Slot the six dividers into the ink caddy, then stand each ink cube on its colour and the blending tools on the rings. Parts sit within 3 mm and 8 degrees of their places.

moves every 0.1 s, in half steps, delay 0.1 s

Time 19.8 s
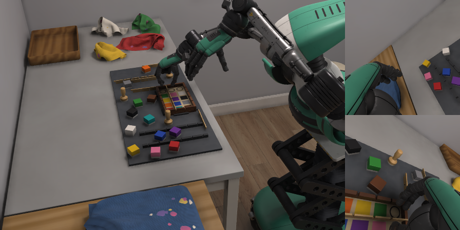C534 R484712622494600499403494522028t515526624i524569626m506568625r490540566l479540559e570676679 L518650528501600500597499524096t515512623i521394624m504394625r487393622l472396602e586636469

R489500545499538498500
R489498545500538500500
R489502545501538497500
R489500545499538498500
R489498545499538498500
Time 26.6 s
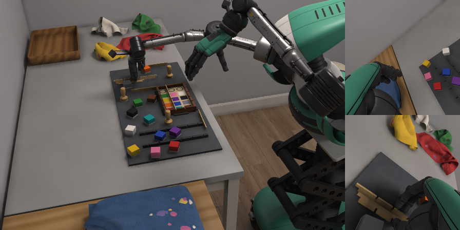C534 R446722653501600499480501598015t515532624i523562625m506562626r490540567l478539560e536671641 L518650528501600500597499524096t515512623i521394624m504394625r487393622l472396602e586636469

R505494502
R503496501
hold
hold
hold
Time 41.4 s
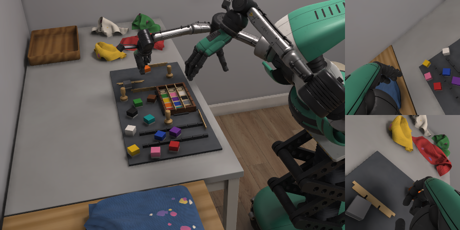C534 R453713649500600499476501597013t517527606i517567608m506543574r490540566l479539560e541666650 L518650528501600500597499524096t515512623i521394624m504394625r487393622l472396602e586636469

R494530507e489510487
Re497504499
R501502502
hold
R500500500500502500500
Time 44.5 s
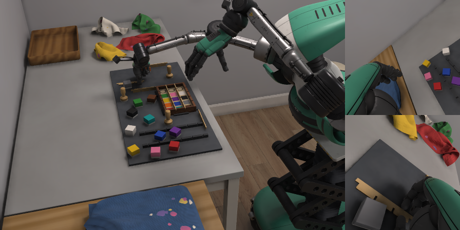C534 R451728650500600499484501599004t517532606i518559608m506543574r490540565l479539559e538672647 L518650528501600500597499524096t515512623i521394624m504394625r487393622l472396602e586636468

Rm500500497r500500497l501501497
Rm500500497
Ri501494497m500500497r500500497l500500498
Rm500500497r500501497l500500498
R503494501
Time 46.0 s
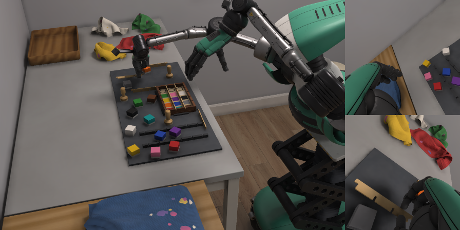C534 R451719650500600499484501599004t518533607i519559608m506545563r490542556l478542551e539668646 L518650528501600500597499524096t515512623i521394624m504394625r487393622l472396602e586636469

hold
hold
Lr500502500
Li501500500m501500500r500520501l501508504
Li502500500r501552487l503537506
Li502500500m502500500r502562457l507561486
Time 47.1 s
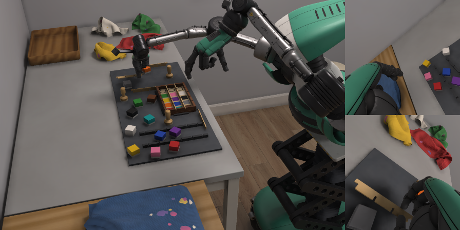C534 R451719650500600499484501599004t518533607i519559608m506545563r490542556l478542551e539668646 L518650528501600500597499524096t515512623i523394624m506394625r490460570l478461564e586636469

R501480497 L503500501501504502500t500492501i501511501m500508500
R504462494500498500500 L505500502502508506500t500489501i500514501m500512500
R507458491500490500500 L507498502503510507500t500488501i500512500m500512500l500500499
R508464488500480500500 L507498502503508507500t500488500i500511500m500512500
R509466484500472500500 L505500502500508506500t500488500i500511500m500512500
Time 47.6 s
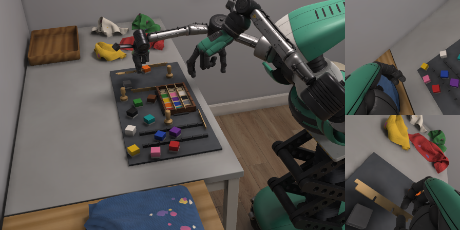C534 R452713649500600499481501598004t518532607i519559608m506545563r490542556l478542551e540666647 L519650528498600501598502519078t515501624i524410626m506406625r490460566l479461560e587637466

R509466479500468500500 L504500505500510506500t500488500i500512500m500512500
R512466476500466500500 L506500504502510506500t500488500i500512500m500512500
R514466471500466500500 L507500502503510507500t500489500i500512500m500512500
R516466468500466500500 L507500502503510507500t500491500i500512500m500512500
R517466466500466500500e521484520 L505500502502508506500t500491500i500506500m500512500
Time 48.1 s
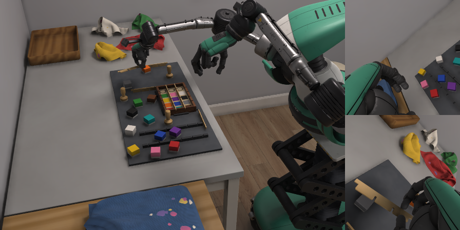C534 R455704643500600499451501587004t518533607i519559608m506545563r490542556l478542551e545663654 L520650529491600503599509510038t515481625i524430626m506427625r490460566l479461560e588639463

R520468462501466502500 L503500503502508506500t500490500i500505500m500505500
R520468458501468504500 L505498502503510507500t500496500m500504500
R521470455501468504500 L505498502503510507500t500495500
R523470453503466503500 L505500502502508506500t500497499i500502499m500503499
R523472453503466503500 L505502502502508506500t500492498i499504499m500505499r500499498l500500498
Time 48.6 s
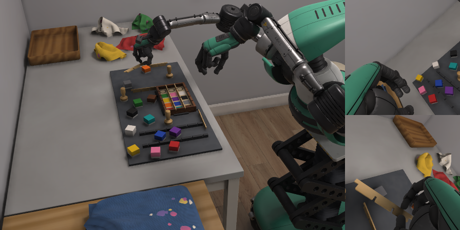C534 R460695632497600501427497568004t518533607i519559608m506545563r490542556l478542551e551661660 L521650530485599507599514502020t515472625i524437626m506436625r490460566l479461560e590642459

R524472450501466504500 L505500502502510506500t500499500i500499500m501500500r500499500l501500500
R526472449502468506500 L505500502503510507500m500499500
R527474449502468506500 L507500502503510507500r500500501l500500501
R527476447502468506500e512494508 L506500504502510506500m500499500
R527476447502468506500e512494508 L505500502502508506500
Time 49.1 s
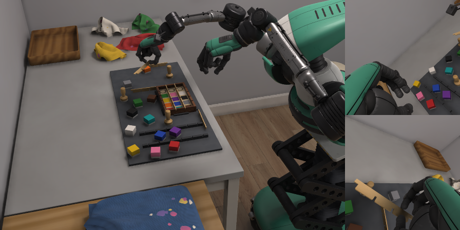C534 R466688618492600502410491543004t518533607i519559608m506545563r490542556l478542551e554661663 L522650530480598510598520494018t515469624i524437625m506437625r490460566l479461560e592645455

R526476445503466507500e511492506 L505500502501508508500
R528476444501466508500 L505500502501510508500
R530478444501468508500 L505500502502510506500
R530480444501468508500 L505500502502510506500
R528480444499468509500 L505500502502510506500
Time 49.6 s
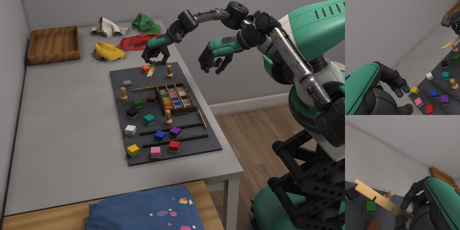C534 R474682604483599501402483514004t518533607i519559608m506545563r490542556l478542551e557659665 L523650531476596513596526486018t515470624i524437625m506437625r490460566l478461560e593647452

R528480444500468511500 L505500502503508507500
R529482442500468511500 L505498502503508507500e513506489
R529484442497468510500 L505500502502510506500
R528484444497468510500e506498504 L505500502502510506500
R529484446497466510500e506498504 L505500502503508507500
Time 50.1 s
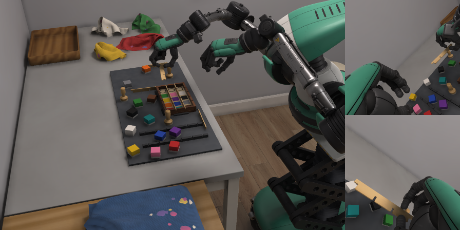C534 R481677588475597495405474485004t518533607i519559608m506545563r490542556l478542551e557660666 L524651532471594518592532479018t515470624i524437625m506437625r490460566l478461560e595650449

R528484444495466510500e503500503 L505500502503508507500
R529486446495468510500 L505500502502510506500
R527488447495468510500 L505500502502510506500
R527488447495468508500 L504500500503510507500
R527488447493468509500 L503500503503510507500
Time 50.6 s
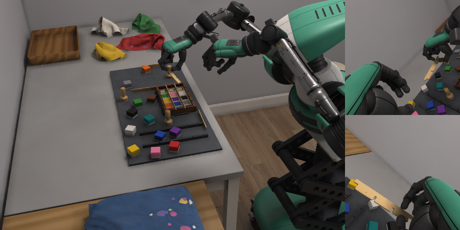C534 R488673573468593483416464459004t518533607i519559608m506545563r490542556l478542551e558660666 L525651533467592522588538472018t515470624i524437625m506437625r490460566l478461560e597653447

R526490449493468509500 L505500502502508506500
R524490452493468509500 L505500502500508506500
R524490452493468509500e497500497 L505500502501510508500
R524490452492468507500e494502496 L504502500503510507500
R524490452492468507500e492504495 L504500500502510506500
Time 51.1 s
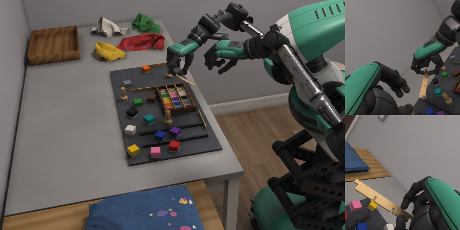C534 R494671561467590470432456441004t518533607i519559608m506545563r490542556l478542551e556661666 L526651533464589526583544466018t515470624i524437625m506437625r490460566l478461560e599656444

R523494453491468505500e491502493 L503500503502510506500
R519494456490466506500 L503500503502508506500
R518494459490466506500 L505500502503508507500
R520494458491468505500 L505500502503510507500
R519496460491468505500 L505500502502510506500
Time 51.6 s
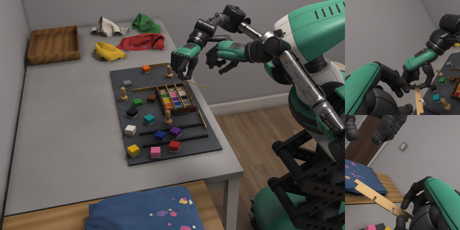C534 R500668547474584453458446427004t518533607i519559608m506545563r490542556l478542551e553662663 L527651534460586531577550460018t515470624i524437625m506437625r490460566l478461560e601660442

R518496463491468504500 L505500502502508506500
R515496466490468502500 L505500502503508507500
R515496466490466502500 L503500503503510507500
R512498470491466504500 L504500500503510507500
R511500472491466504500 L504500500502510506500
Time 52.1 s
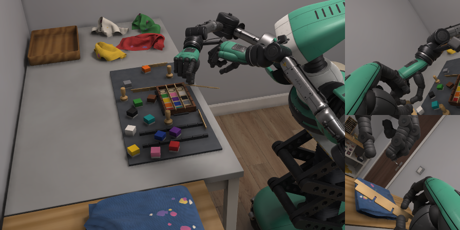C534 R505667537487579440482439423004t518533607i519559608m506545563r490542556l478542551e547668658 L528651535458583537570555454018t515470624i524437625m506437625r490460566l478461560e602663440

R509498479492468501500 L505500502502510506500
R506498487491468499500e476530471 L503500503503508507500
R502500493491466499500 L503500503503508507500
R500500496494466500500 L505500502502510506500
R499502496494466500500e471542453 L505502502502510506500
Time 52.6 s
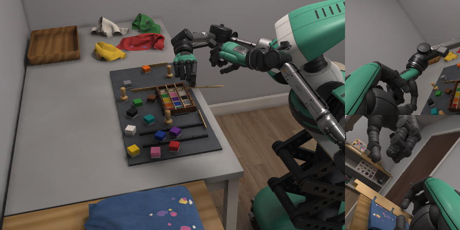C534 R507667533506574433506433426004t518532607i519559608m506545563r490542556l478542551e539676650 L529651536456580542562560450018t515470624i524437625m506437625r490460566l478461560e604666439

R497500497493466498500e473544446 L503502501503508507500
R497502499495466498500t501504498r500501500e476540443 L503500501503508507500
R500496500496466500500 L503500503500508506500
R499502498497466499500e479524435 L500508506
R497500497497466497500 L495514508501504502500
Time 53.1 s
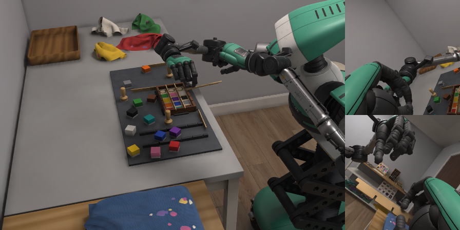C534 R507666533527571435528429435004t518532607i519559608m506545563r490543556l478542551e533686637 L529651536455577546555564446018t515470624i524437625m506437625r490460566l478461560e605669438

R497502497497468497500e485512427 L489518511
R499496498497468499500e488502425 L490516513500500500500
R499498498500470500500e493496426 L492516512
R499500498502474499500 L492518512
R499500498502478499500 L489518511
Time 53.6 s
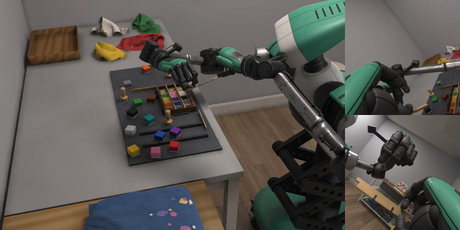C534 R506667533545569443544427447004t518532607i519559608m506545563r490543556l478542551e529688618 L527656539456576547554564446018t515470624i524437625m506437625r490460566l478461560e603670438

R499500498501484502500 L491518510
R500498500501490502500 L494510507
hold
hold
hold
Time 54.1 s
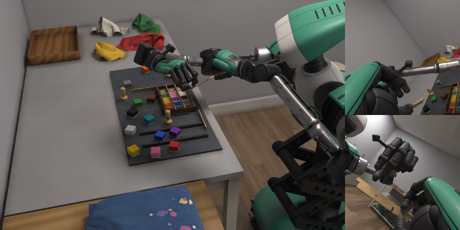C534 R506667533551569449549428451004t518532607i519559608m506545563r490543556l478542551e529684609 L525659541456576547554565446018t515470624i524437625m506437625r490460566l478461560e601671439

hold
L496512501504502500500
L489524504507506502500
L486528508505504502500e497512499
L487524511503502501500e493504503
L490520513e491502504
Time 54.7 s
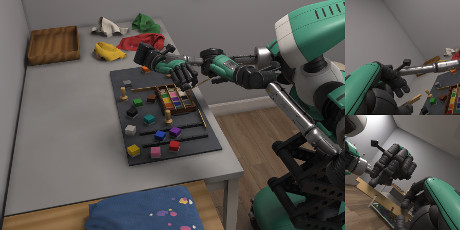C534 R506667533551569449549428451004t518532607i519559608m506545563r490543556l478542551e529684609 L523663542456574551552567447018t515470624i524437625m506437625r490460566l478461560e601673439

L492516512
L496510506
R502498499
hold
Lt500497500i500503500m500502500
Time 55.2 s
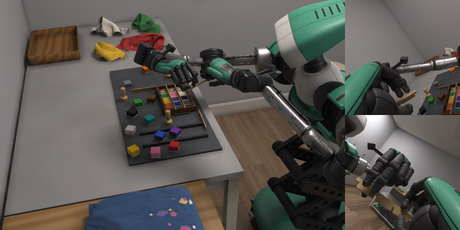C534 R506667533551569449549428451004t518532607i519559608m506545563r490543556l478542551e529684609 L521666544456574551552567447018t515470624i524437625m506437625r490460566l478461560e599673439

Lt500495500i500505500m500504500
Lt500495500i500505500m500504500
Lt500495500i500506500m500504500
Lt500495500i500506500m500504500
Lt500495500i500506500m500504500
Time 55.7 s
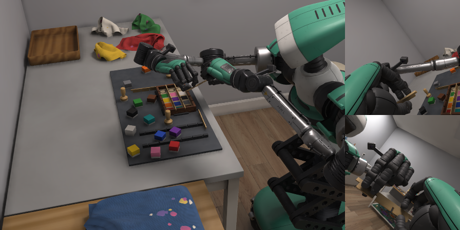C534 R506667533551569449549428451004t518532607i519559608m506545563r490543556l478542551e529684609 L521666544456574551552567447006t515463625i524443626m506442625r490460566l478461560e599673439

Lt500495500i500505500m500505500
Lt500500499i500502499m500505500
Lt500498499i499502499m500503500
Lt501489496i498506498m499502498r500500499l500500499
Lt502481494i498508498m499504497r500500497l501500497
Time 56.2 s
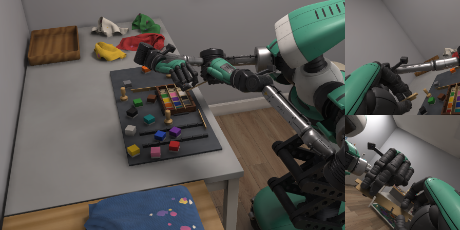C534 R506667533551569449549428451004t518532607i519559608m506545563r490543556l478542551e529684609 L521666544456574551552567447001t515462625i524447626m507447626r490460566l478461560e599673439

Lt502476491i497511496m499508495
Lt502478491r500500497l501499497
Lt502480492i497512495r500500497l501500497
L500498500r500500497l500500498
Lr500500497l500500498
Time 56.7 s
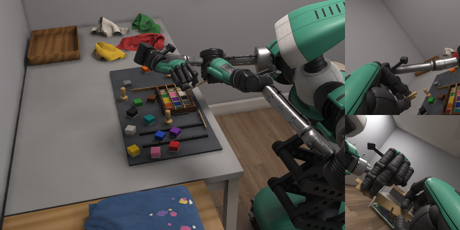C534 R506667533551569449549428451005t518532607i519558608m506545563r490543556l478542551e529684609 L521666544456574551552567447000t515459624i524447626m506446625r490460562l479460555e599673439

hold
Lr500499497l500499498
hold
Rt500502499i500497499
Rt499500500i500499500 Lr500499498l500499498
Rt500499500i500501500
Rt500498500i500502500
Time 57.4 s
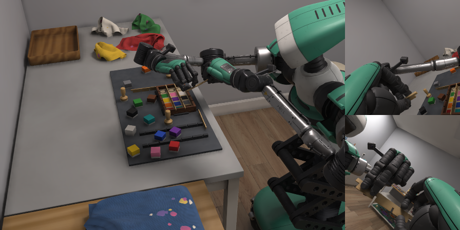C534 R507667533551569449549428451005t518532607i519558608m506545563r490543556l478542551e529684609 L521666544456574551552567447000t515459624i524447626m506446625r490459557l478459551e599673439

Rt501497500i500503500 Lr499498499
Rt500497500i500504500
Rt499492501i499509500m500499504r500498503l500499501
Rt499495500m500498507r500497504l501498505
Rt499497499m500498507r500497504l500499504
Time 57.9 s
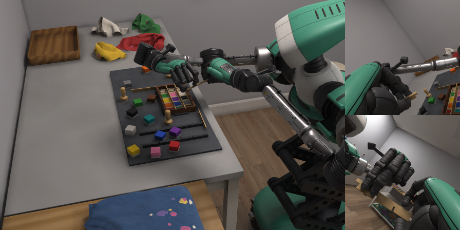C534 R507667533551569449549428451015t518525608i518566608m506544565r490542558l478541552e529684609 L521666544456574551552567447000t515459624i524447626m506446625r490457556l478459551e599673439

Rm500500506r500499505l500499503
R494490507i499501499m500500504r500500504l500500502
R485476517m500500503r500501503
R475464531m500500502r500500502l501500502
R470460544r500500502
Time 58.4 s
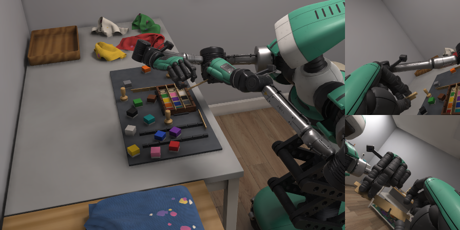C534 R504664535551569449549428451017t517524607i517570607m506543573r490540564l478540557e529682608 L521666544456574551552567447000t515459624i524447626m506446625r490457556l478459551e599673439

R468466562l500500502
R470480582
R472494601502502499500
R475500608504508499500l501499501
R480506604507514497500e501512579
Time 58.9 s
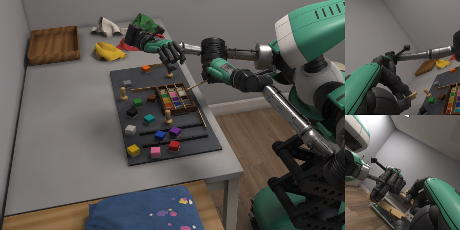C534 R496658555550569448548428450017t517524607i517570607m506543574r490540566l478540559e530674611 L521666544456574551552567447000t515459624i524447626m506446625r490457556l478459551e599673439

R484510596511524496500
R486512587516530496500
R489514577516532496500
R491514570516534496500
R490514568515534494500
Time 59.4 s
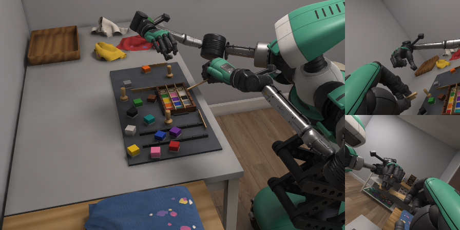C534 R492661579539574446532434432018t517524607i517570607m506543574r490540566l479539560e532680634 L521666544456574551552567447000t515459624i524447626m506446625r490457556l478459551e599673439

R490512568515534494500
R491512570516534496500e536502572
R492514569516534496500
R492514569516534496500
R490514568516536496500
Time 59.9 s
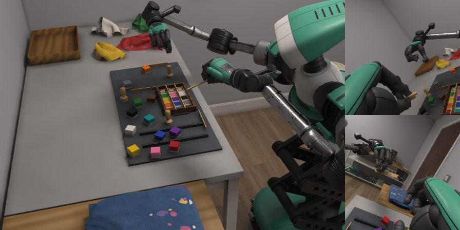C534 R489665595527580446507442419018t517524607i517570607m506543574r490540566l479539560e541683653 L521666544456574551552567447000t515459624i524447626m506446625r490457556l478459551e599674439

R490512568518536495500
R492512567518534495500
R492512567516534496500
R490514568516534496500
R490514568516534496500e539490534
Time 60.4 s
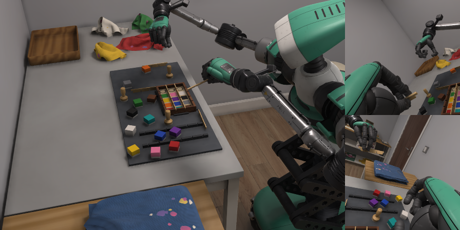C534 R486669615513587453475457414018t517524607i517570607m506543574r490540566l479539560e551683666 L521666544456574551552567447000t515459624i524447626m506446625r490457556l478459551e599674439

R491512566516534496500
R491512566516534496500
R491514566518534495500 Lt501480492
R489514566518534495500
R489514566516534496500
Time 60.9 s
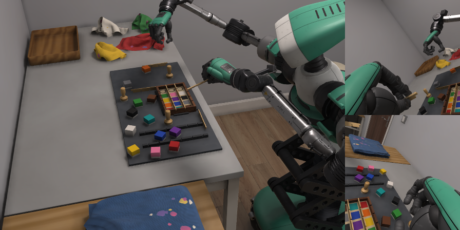C534 R483673633504593464446471421018t517524607i517570607m506543574r490540566l479539560e560681673 L521666544456574551552567447000t515459624i524448626m506446625r490457556l478459551e599673439

R491514566516534496500
R491512566518534495500
R489512566518534495500
R489512566518534495500
R489514566518534495500
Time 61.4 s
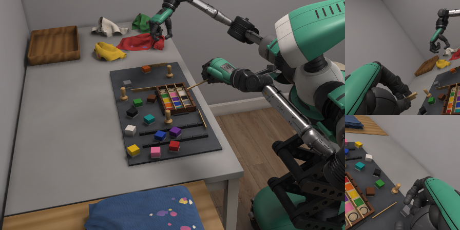C534 R480677649499597476425483436018t517524607i517570607m506543574r490540566l479539560e566680677 L521666544456574551552567447000t515459624i524448626m506446625r490457556l478459551e599673439

R491514566516534496500
R488514564516536496500
R488514564518534495500
R490512562518532495500
R492510552514528497500
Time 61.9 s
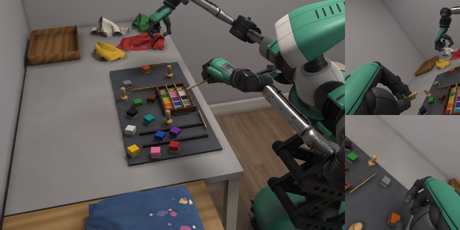C534 R476682669498600492407496464018t517524607i517570607m506543574r490540566l479539560e568680678 L521666544456574551552567447000t515459624i524448626m506446625r490457556l478459551e599673439

R494508539510522498500
R497504525508514499500
R498502511
hold
hold
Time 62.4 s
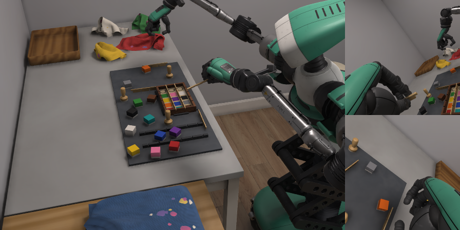C534 R475683677499600499403499478018t517524607i517570607m506543574r490540566l479539560e568679678 L521666544456574551552567447000t515459624i524448626m506446625r490457556l478459551e599673439

hold
L494498517495504498500
L488498535489508494500
L479498555483514489500
L473498568479516489500
L472498577474518489500e417462573
